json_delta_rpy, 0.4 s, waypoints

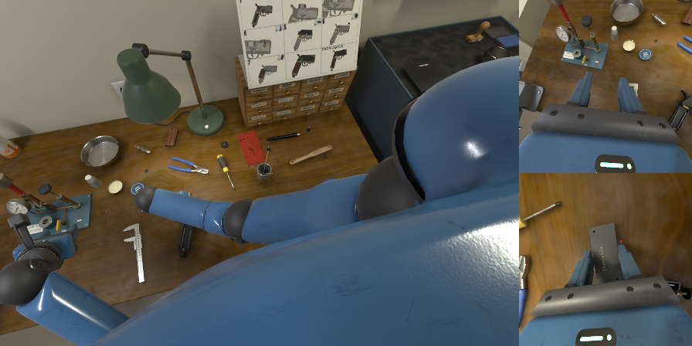R 420 18 33, -16 -49 -85, -95 31 0, 46. L 458 350 251, 69 12 -72, -13 -95 -28, 47. Base. Head -29 63. Camera 84 -31 873, 40 -22 -89, -48 -88 0

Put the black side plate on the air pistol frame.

{"right": {"position": {"x": -0.4, "y": 0.6, "z": 0.8}, "rotation": {"roll": 0.4, "pitch": 0.1, "yaw": 0.0}, "grip": 0.64}, "left": {"position": {"x": 1.3, "y": 0.3, "z": 0.0}}, "head": {"pan": 0.1, "tilt": 0.0}}
